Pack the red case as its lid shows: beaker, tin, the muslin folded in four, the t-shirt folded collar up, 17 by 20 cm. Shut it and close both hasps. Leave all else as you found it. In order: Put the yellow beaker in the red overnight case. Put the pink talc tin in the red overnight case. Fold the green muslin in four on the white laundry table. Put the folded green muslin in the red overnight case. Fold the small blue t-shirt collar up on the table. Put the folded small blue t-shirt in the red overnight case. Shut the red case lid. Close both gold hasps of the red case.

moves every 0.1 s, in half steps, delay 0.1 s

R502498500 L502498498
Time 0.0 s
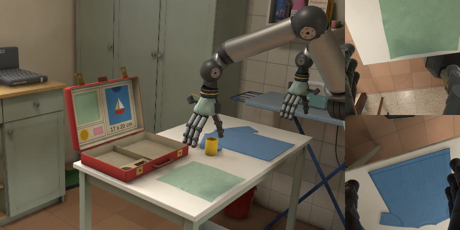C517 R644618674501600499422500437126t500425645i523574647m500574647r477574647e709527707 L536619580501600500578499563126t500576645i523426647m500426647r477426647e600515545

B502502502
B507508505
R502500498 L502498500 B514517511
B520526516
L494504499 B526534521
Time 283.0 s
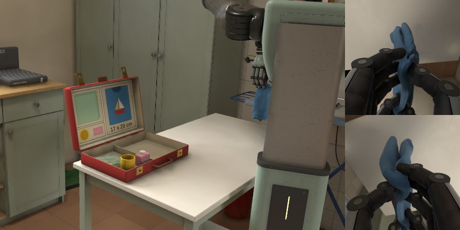C517 R630599706493599508427501432005t500489644i523501646m500512648r477502645e699500673 L615598725507599492573500568006t500514645i523496645m500490647r477495647e544502704

R524496500503474496500e514486492 L506496487503474496500e492502499
R526496501502474498500e518488491 L508496487503474496500m500509497r500508497
R524496502502476498500e520492492 L508496487502474498500
R524496500503476496500 L507498485502474498500
R522496500505474497500 L507498485504474499500
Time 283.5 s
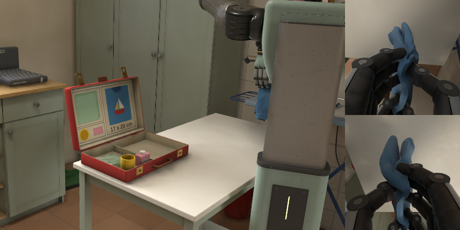C517 R636598708493599509445504417005t500489644i523501646m500512648r477502645e702497671 L617598722511599496555497584005t500514645i523496646m500490647r477495647e541503703

R522496502504474499500 L507496483504474499500
R522496502502474498500 L508496481504474499500
R522498500502476498500 L509498483502474498500
R522498500504476499500 L509498483502474498500
R518498501504478499500 L507498483502476498500
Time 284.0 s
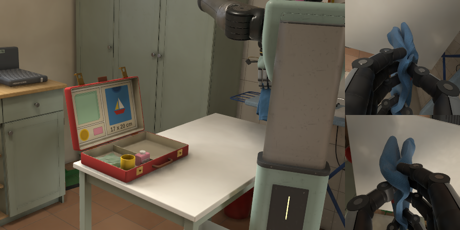C517 R641598709492599510467507406005t500489644i523501646m500512648r477502646e707495669 L619597718513599502533494594005t500513645i523496646m500490647r477495647e540505704

R514498499502482498500 L505498485502480500500
R513498498502488498500 L505500487502486500500
R509498498502490498500 L504500491502490500500
R504498499
L499498496
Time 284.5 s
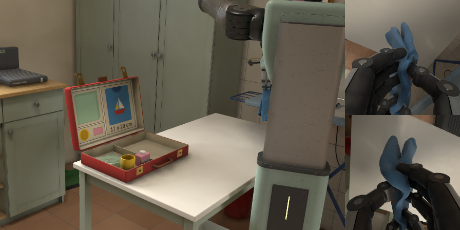C517 R643598709492599511478509403005t500489644i523501646m500512648r477502646e709494668 L621598716513599505521492597005t500513645i523496646m500490647r477495647e541505704

R502498498
hold
hold
hold
hold
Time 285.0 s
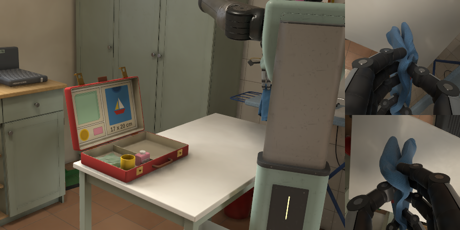C517 R643598709492599511478509403005t500489644i523501646m500512648r477502646e709494668 L621597716513599505521492597005t500513645i523496646m500490647r477495647e541505704

hold
hold
hold
hold
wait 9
B500500503
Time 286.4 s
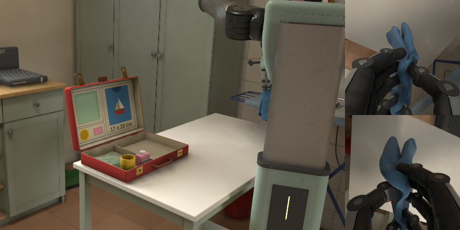C517 R643598709492599511478509403005t500489644i523501646m500512648r477502646e709494668 L621597716513599505521492597005t500513645i523496646m500490647r477495647e541505704

B500501511
B499502520
B499502529
B499503537
B499504544
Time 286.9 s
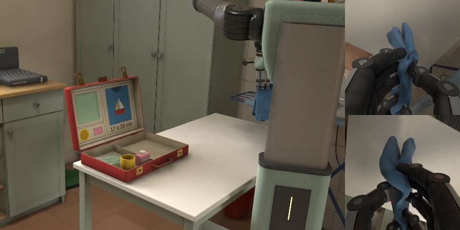C517 R632598711491599510487509401005t500489644i523501645m500512648r477502646e701494676 L609597716513599506513492599005t500513645i523496646m500490647r477495647e530505697

B498505552
B498505559
B498505565
B498506571
B497506575
